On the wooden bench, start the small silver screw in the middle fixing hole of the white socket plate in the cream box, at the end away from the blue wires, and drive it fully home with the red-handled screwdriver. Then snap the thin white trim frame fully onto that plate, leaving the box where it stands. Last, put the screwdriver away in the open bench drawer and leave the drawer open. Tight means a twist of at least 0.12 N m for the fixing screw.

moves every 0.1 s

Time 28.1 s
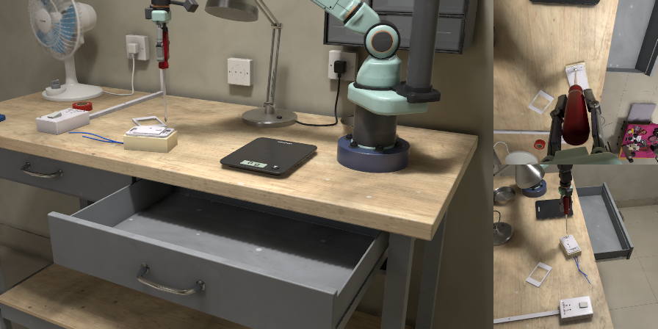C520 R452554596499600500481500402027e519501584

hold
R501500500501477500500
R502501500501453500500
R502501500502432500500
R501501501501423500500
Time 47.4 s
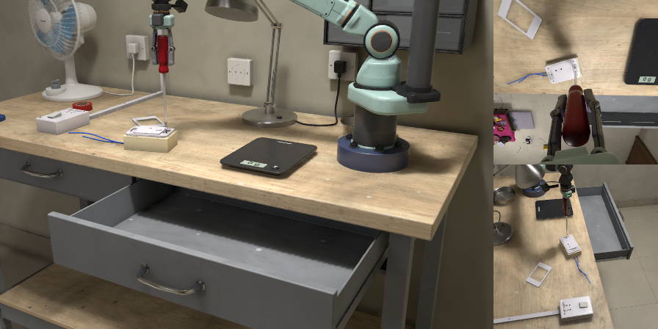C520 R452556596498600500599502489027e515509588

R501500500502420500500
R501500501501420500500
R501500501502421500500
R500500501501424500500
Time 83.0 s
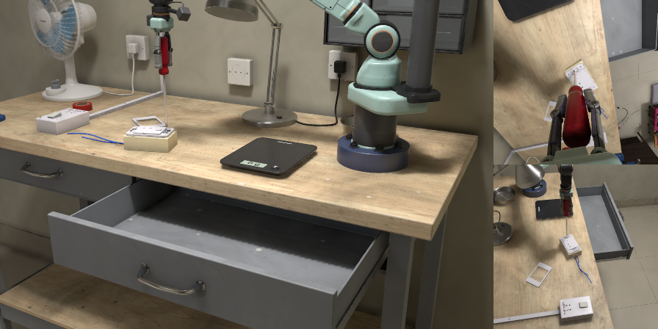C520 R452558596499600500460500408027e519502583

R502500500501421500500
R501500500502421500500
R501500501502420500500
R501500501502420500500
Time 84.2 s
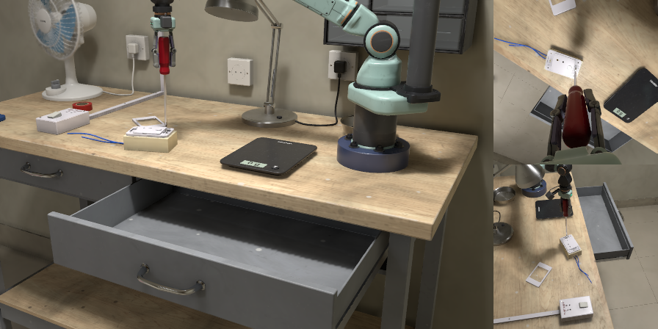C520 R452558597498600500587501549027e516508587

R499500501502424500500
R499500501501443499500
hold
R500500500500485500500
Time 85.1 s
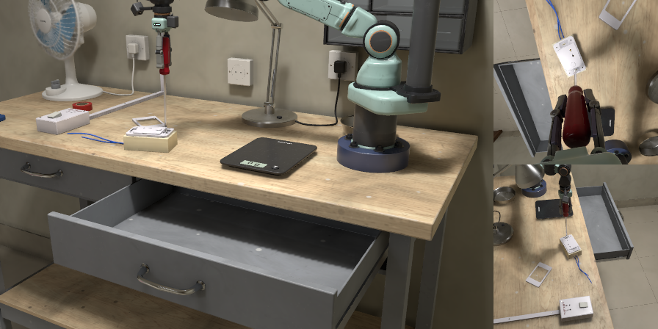C520 R452558597498600501534500594027e514514591

R500500500
R500502500
R500504500
R500505500
R500505500
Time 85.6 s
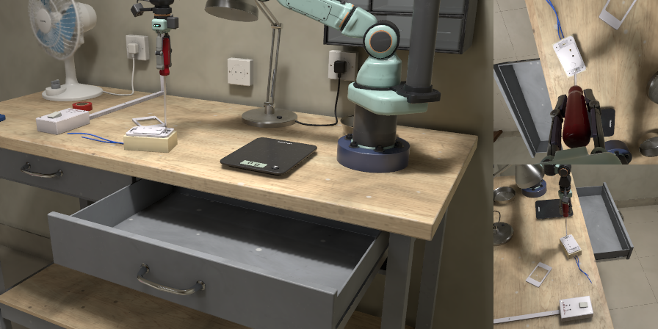C520 R452559597498600501534500594027e514514590

R500506500500500499500
R500507500
R499508500500504498500
R499509500499523498500
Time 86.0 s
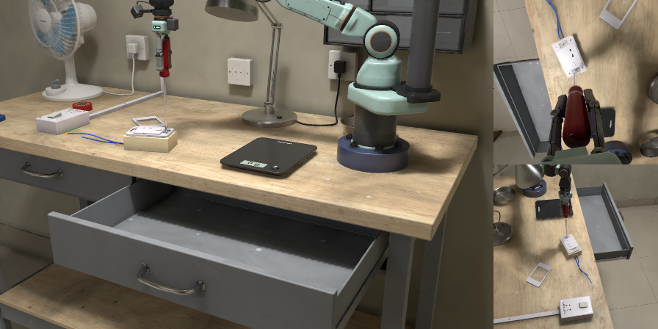C520 R452560597498600501534500594027e513514590

R500509500499546499500
R501509500499565499500
R501509499499575499500
R501509499499579499500
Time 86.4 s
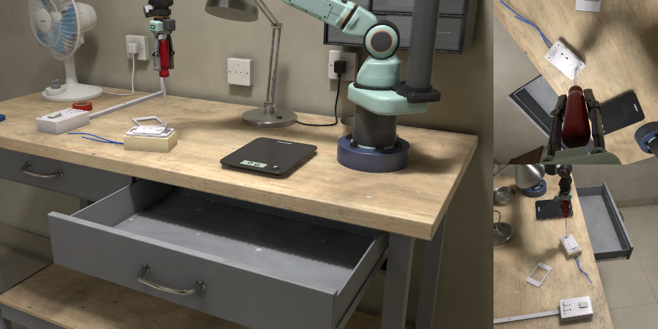C520 R452560597499600500577501564027e515510588

R501509499499580499500
R501509499500581499500
R501509499500581499500
R500509499499581499500
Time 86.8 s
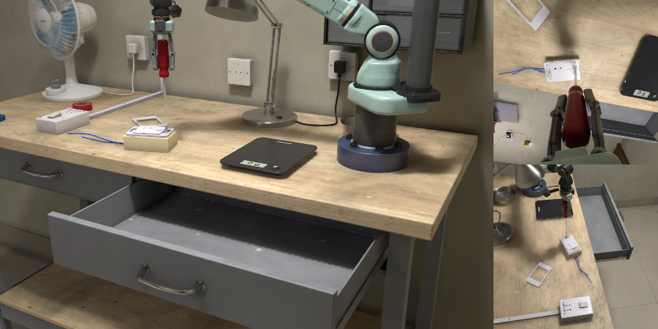C520 R452560596499600500599501487027e517505585

R500509499499581499500
R500509499499580499500
R500509499499581499500
R500509499499581499500
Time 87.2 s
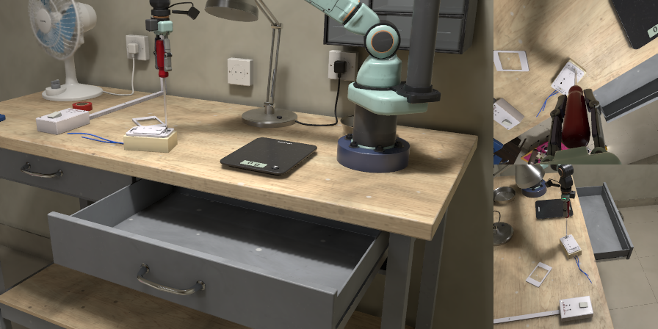C520 R451560596499600500558501419027e518503584

R500509500499581499500
R500509500499581499500
R501509500499580499500
R501509500499581499500
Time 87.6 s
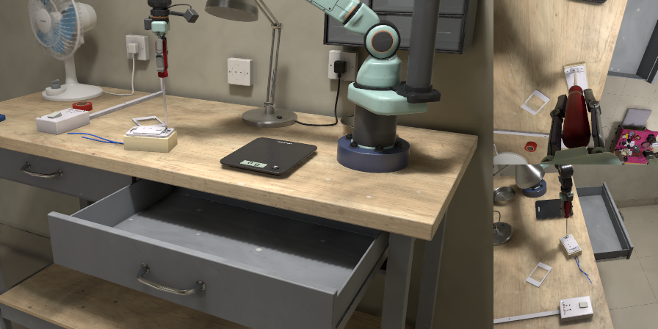C520 R451560596499600500479500402027e518503583

R501509500499581499500
R500509500499581499500
R500509500499581499500
R500509500499580499500
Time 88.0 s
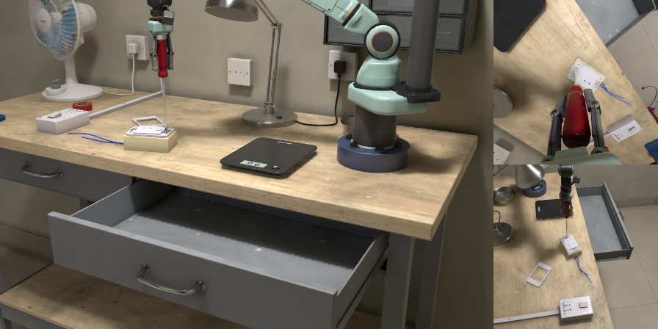C520 R451560597499600500414500449027e516506583

R501509500499580500500
R501509500499580500500
R501509501499581500500
R501509501499581499500e486527493
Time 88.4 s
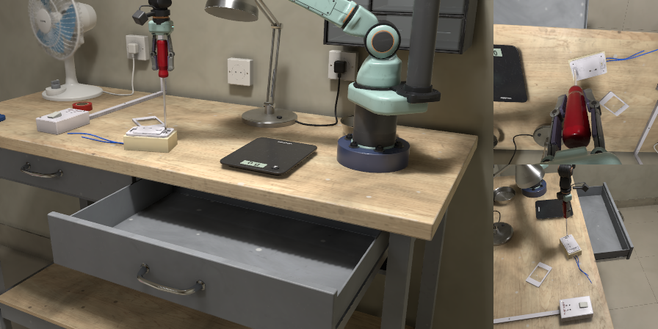C520 R451560597499600500404499528027e514510581

R501509501500581499500
R500509500500581499500
R500509499500581500500
R500509499500581500500
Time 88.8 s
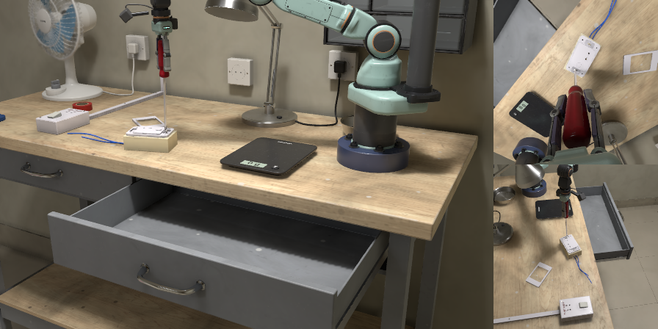C520 R452560597500600500456500590027e510517579

R500509499500577500500
R500509499500558500500
hold
hold
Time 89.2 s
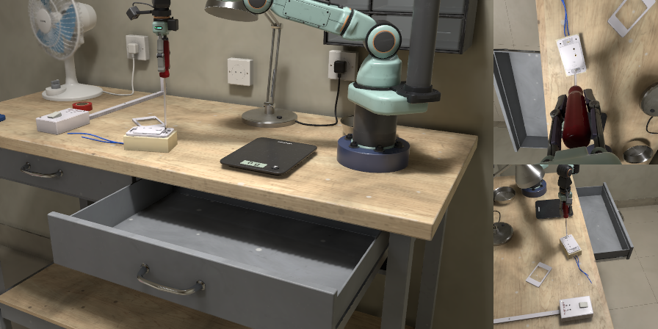C520 R452560597499600500521500598027e509520579

R500509500500506499500
hold
hold
hold
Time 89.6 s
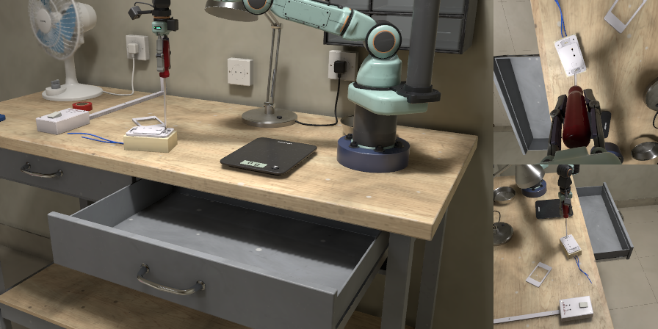C520 R452560597499600500525500597027e509520579

R500509500500489499500
R500508500500479499500
R500504499501479500500
R501499499501483500500
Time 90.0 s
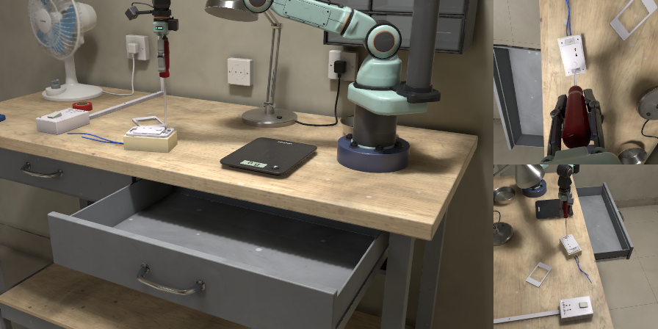C520 R452560597499600500510500600027e509519579

R501496499501483500500
R501494499500476500500
R500493500500459500500e504490501
R499495500501442500500e505487502
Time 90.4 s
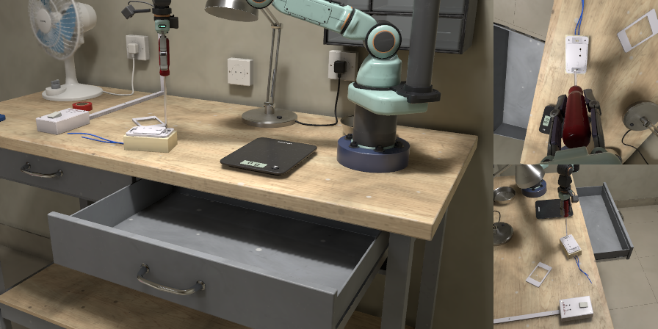C520 R452559597499600500482500598027e510517579

R499497500501430500500e506485503
R499498499501423500500
R499499499501421500500
R499499499501420500500
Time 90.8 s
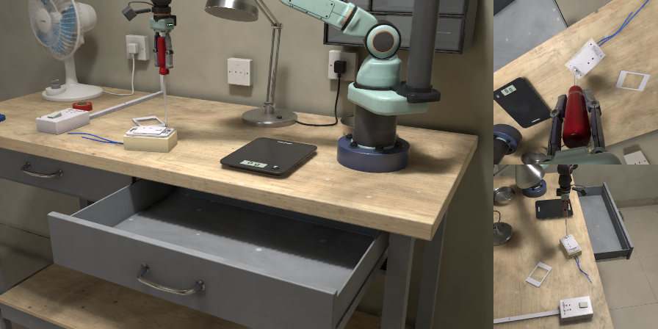C520 R452558597499600501418499557027e512512580

R500500499501420500500
R500499499501421500500
R500499498501421500500
R500499499501421500500
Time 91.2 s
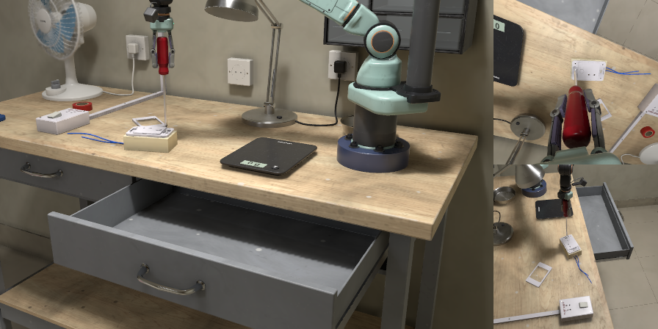C520 R451558596498600501403499477027e516506582

R501500499501420500500
R501500499501420500500
R501500499501420499500
R501500499501421499500
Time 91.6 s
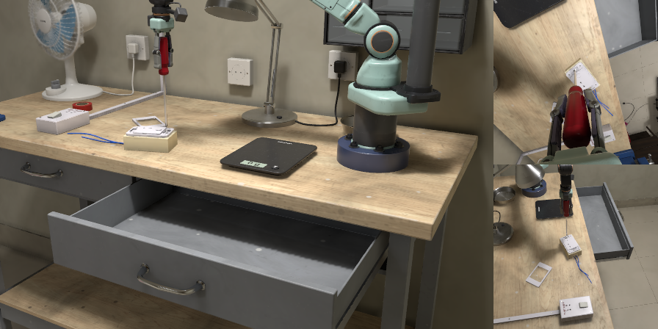C520 R452558596498600500451500413027e518502583

R501500499501421499500
R501500499501420500500
R501499500501420500500
R501499500501420500500
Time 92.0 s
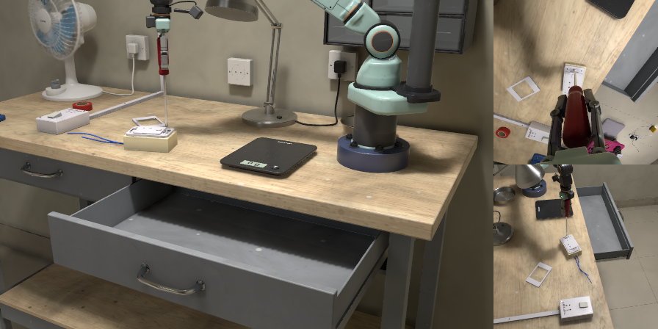C520 R452558596498600500532501405027e519501583

R501499501501421500500
R501500501501421500500
R501500501502420500500
R501500501502420500500
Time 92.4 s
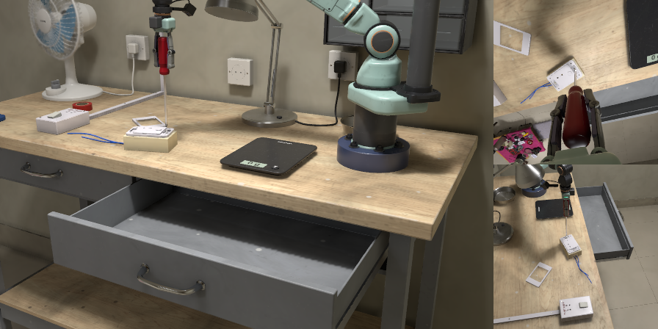C520 R452558596498600500591502459027e518502584

R501500500502420500500
R500500500501420499500
R500500501501421499500
R500500501501421499500
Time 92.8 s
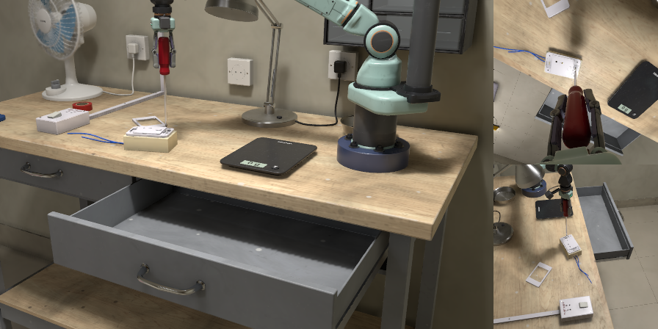C520 R452558596499600500592501540027e516506586

R500500501501421500500
R500500501501424500500
R500500501501443500500
hold
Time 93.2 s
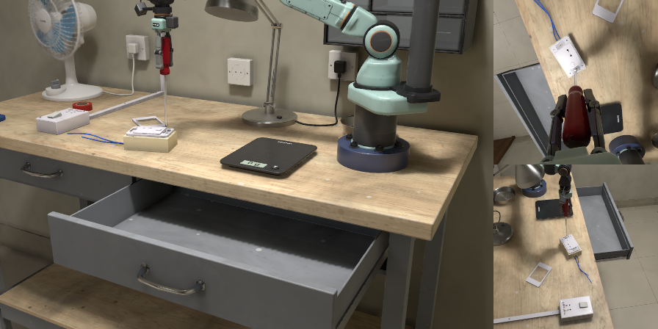C520 R452558597499600500541500591027e514512590

R500500501500485500500
hold
hold
hold
R499500499
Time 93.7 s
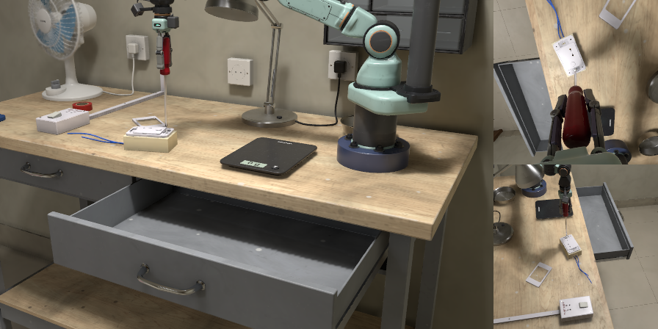C520 R452558597499600500534500594027e514514591

R499502499
R499503499
R500505500
R500505500
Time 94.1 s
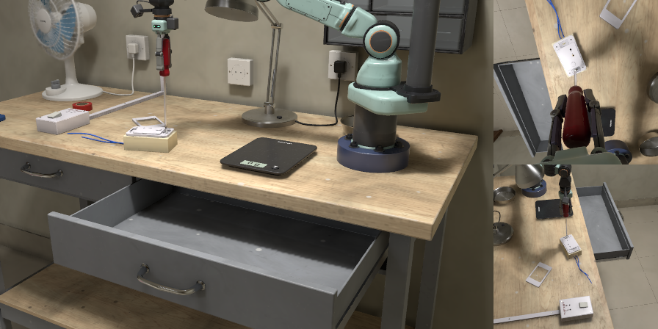C520 R452559597499600500534500594027e514514590

R500506500
R499507500500500499500
R499508501500504499500
R499507500500523499500
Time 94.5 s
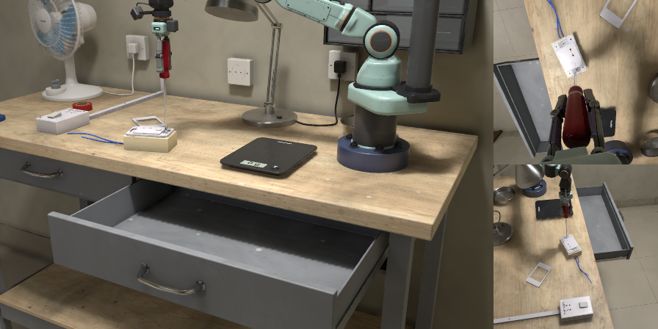C520 R452560597499600500535500594027e513515590

R499507500499546499500
R500507500499565499500
R500507500499575499500
R500507499500578499500
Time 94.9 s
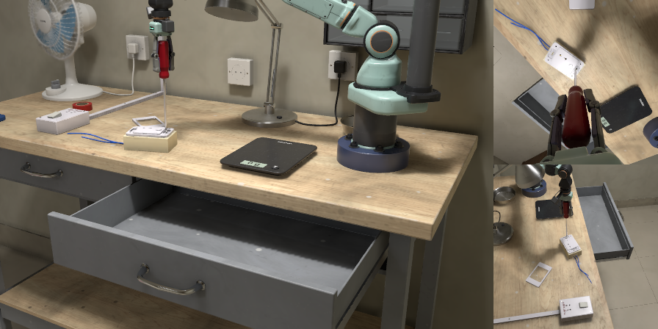C520 R452560597499600500583501556027e515511588

R500507499500580499500
R501507499500580499500
R501507500499581500500
R501507500499581500500
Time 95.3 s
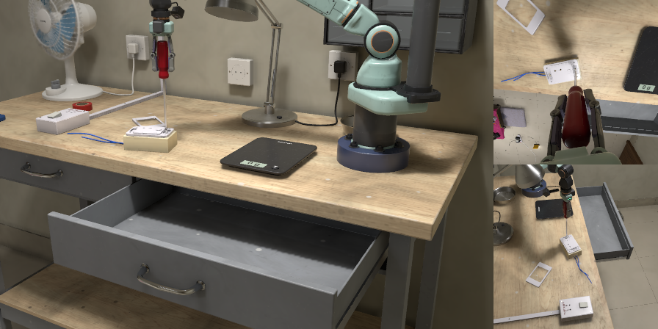C520 R451560596499600500597501478027e517506585

R501507500499581499500
R500507499499581499500
R500507499499581499500
R500507499499581499500
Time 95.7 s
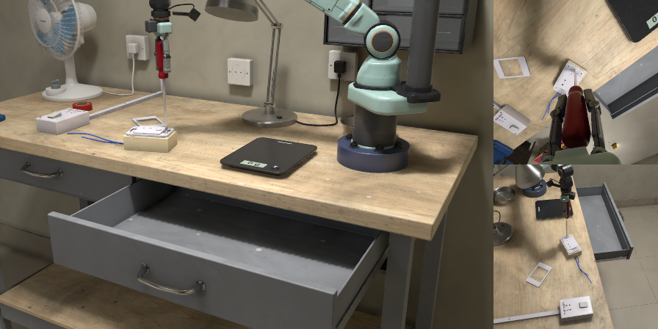C520 R451561596499600500549501413027e518503584

R500507499499581499500
R500507499499581499500
R500507499499580499500
R500507500499580499500
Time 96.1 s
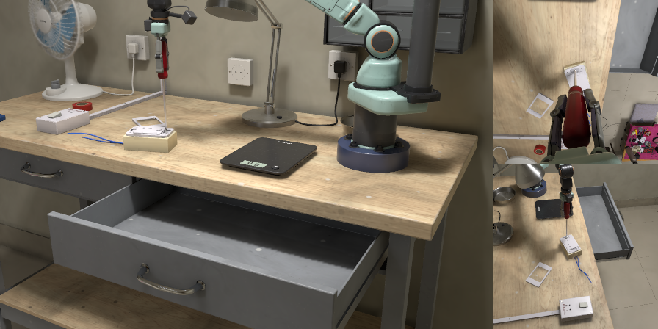C520 R451561596499600501470501405027e518504583

R501507500499580500500
R501507500499581500500
R501507500499581500500
R500507500499581500500
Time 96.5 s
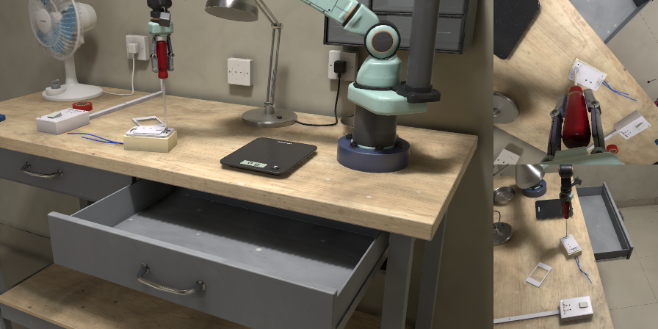C520 R451561597499600501409500458027e516505583

R500507500499581500500
R500507500499581500500
R500507500499581500500e487524494
R500507500499581500500e487526493
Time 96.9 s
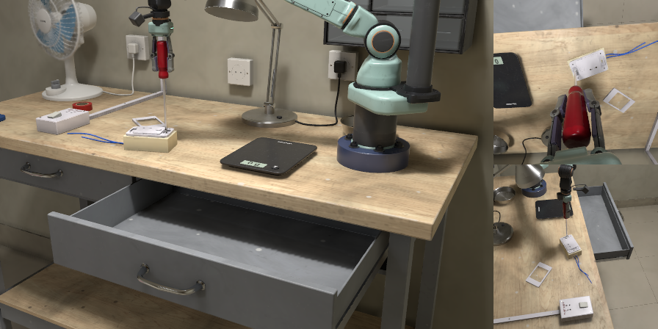C520 R451561597500600500408500538027e513510581

R500507500499581500500e488527493
R500507500500581500500e489526494
R500507500500580500500
R500507500500580500500
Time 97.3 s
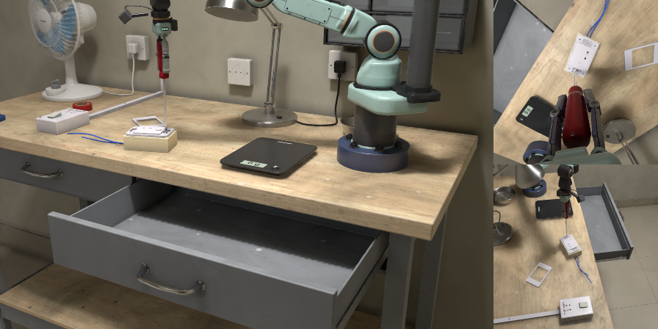C520 R451561597500600500465500594027e510517579

R500507500500577500500
R500507500500558500500
hold
R500507500501516500500
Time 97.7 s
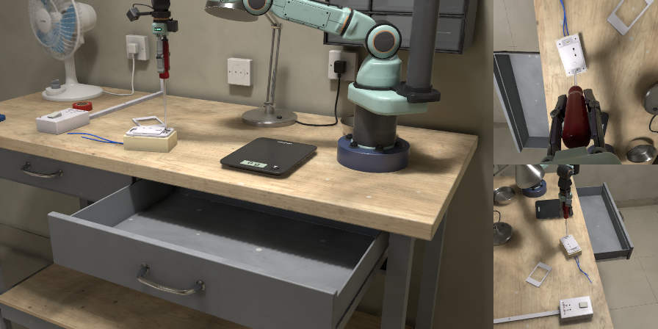C520 R451561597499600499522501597027e509521579

hold
hold
hold
R499508500501490499500
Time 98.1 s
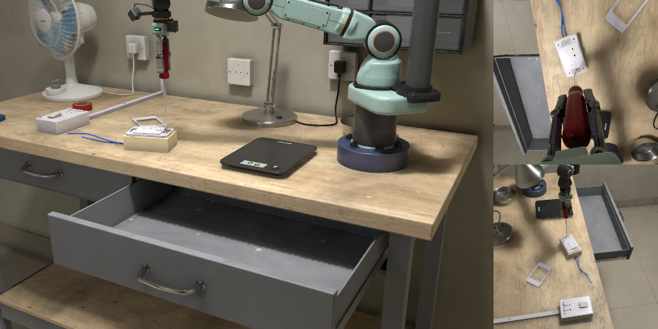C520 R452561597499600500525501597027e509521579

R499507500501480499500
R500504499501479500500
R501499499501483501500
R502496499501483501500
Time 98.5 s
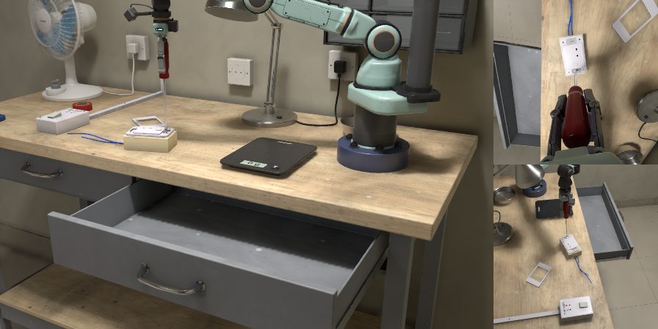C520 R452561597499600500506500600027e509520578

R501494499500475501500
R500493500501458500500
R500495500501442500500e505487502
R500496500501430500500
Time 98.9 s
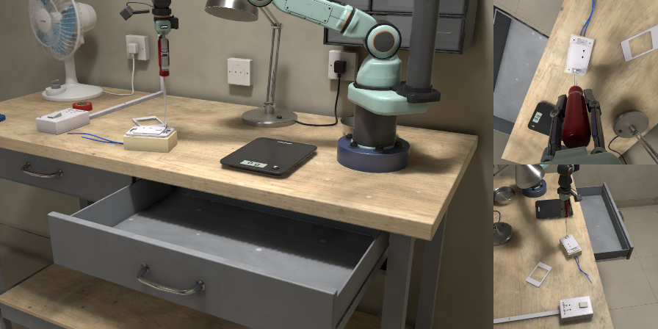C520 R452559597498600501464499593027e510516579

R500498500501424500500
R500499500501421500500
R499500499501420500500
R499500499501420500500
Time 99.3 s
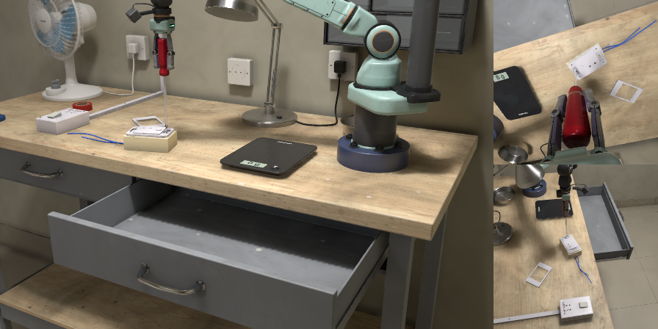C520 R452559597498600500408498538027e513511581

R499499499501421500500
R500499499501421500500
R500499499501421500500
R500500499502420500500
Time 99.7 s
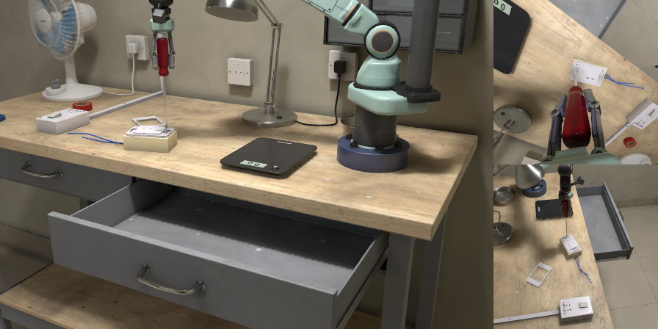C520 R451559596498600500409498458027e516505583

R500500499502420500500
R501500500502420500500
R501499500501421499500
R501499500501421499500
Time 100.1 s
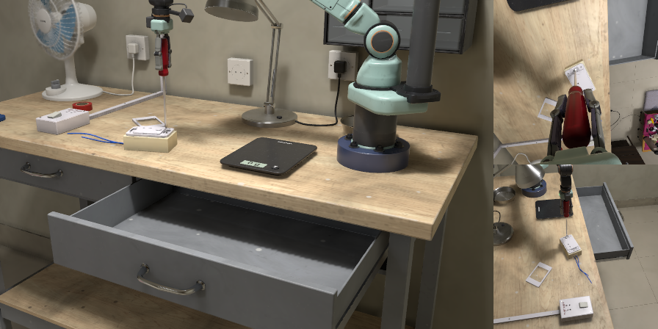C520 R452559596498600501470500404027e518502583

R501500500501421499500
R501500500501420500500
R501500500501420500500
R501499500501420500500
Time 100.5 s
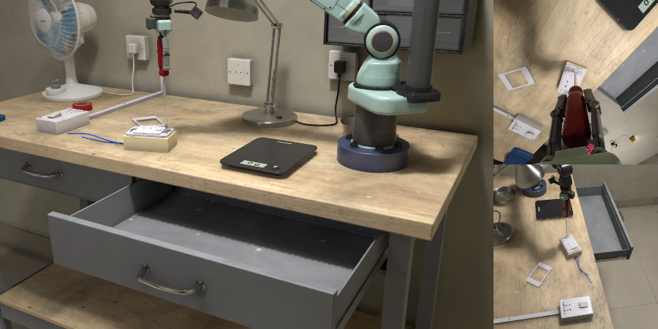C520 R452559596498600500551501414027e519502584

R500499500501421500500
R500500500502421500500
R500500500502421500500
R501500500502420500500
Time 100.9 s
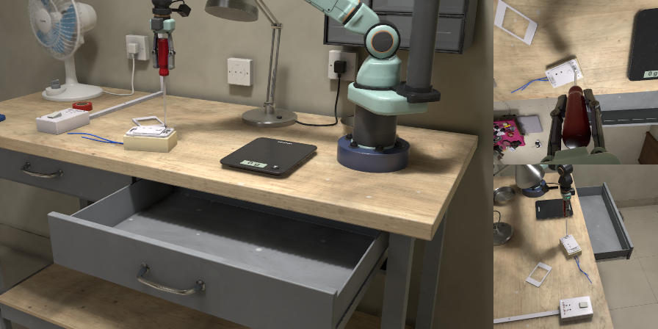C520 R452559597498600501598502479027e518503584

R500500500501420499500
R500500500501420499500
R500500500501420499500
R500500501501421500500
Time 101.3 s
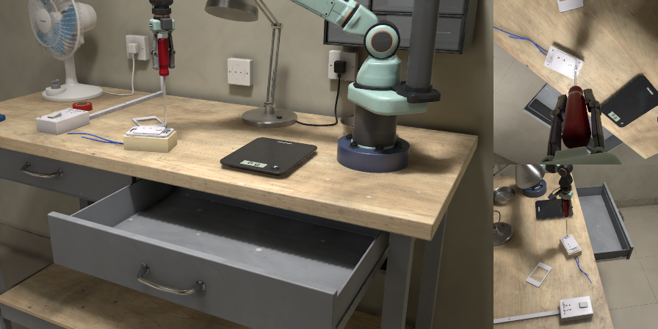C520 R452559596499600500581501558027e516508587

R501500501501425500500
R500500501501444500500
R500500501501466500500
hold
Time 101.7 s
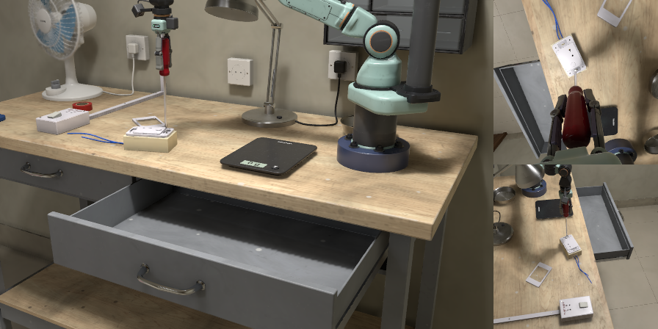C520 R452559597498600501536500593027e514513590

R500500500
hold
hold
R501501500
R501502501
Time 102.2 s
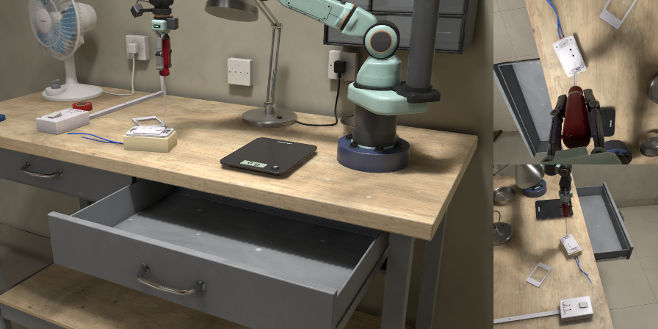C520 R452559597498600501534500594027e514513590

R501504501
R500505500
R500505500
R500505500
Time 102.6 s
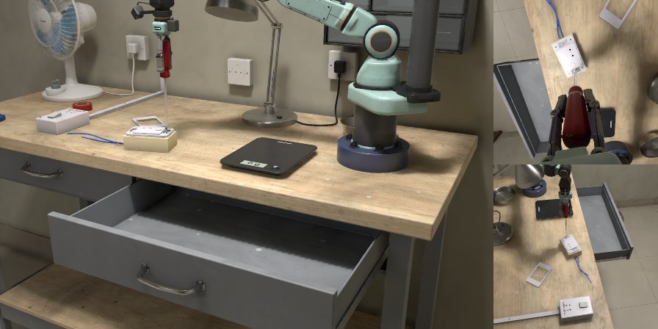C520 R452560597498600501534500594027e514514590

R499506500499500499500
R498509500499504499500
R498510500499523498500
R499510500499545499500
